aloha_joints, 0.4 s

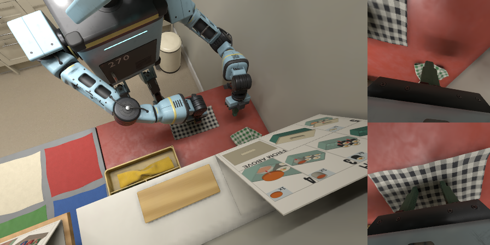R joints 87 -16 -103 58 -102 74 -89, 415 152 20, 0 0 -100, 23 97 0, 56. L joints 41 43 -23 102 45 -87 13, 514 342 87, 34 -8 -94, 22 98 0, 0. Torso joints 484. Base. Camera 650 -111 964, -26 21 -94, 54 84 4
[0.712, 0.750, -0.397, 1.787, 0.793, -1.519, 0.230, 0.00, 1.511, -0.287, -1.799, 1.004, -1.774, 1.293, -1.555, 0.51, 0.484, 0.000, 0.000, 0.000]

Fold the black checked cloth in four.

[0.713, 0.749, -0.397, 1.786, 0.793, -1.519, 0.229, 0.00, 1.496, -0.295, -1.806, 0.980, -1.778, 1.282, -1.565, 0.51, 0.484, 0.000, 0.000, 0.000]
